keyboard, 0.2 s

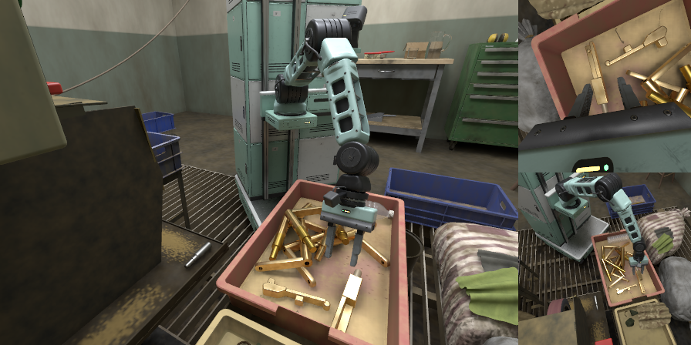R 182 419 443, -16 91 -38, -83 8 56, 46. Camera 538, -1 42 91, 100 1 0

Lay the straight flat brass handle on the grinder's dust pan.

> z5
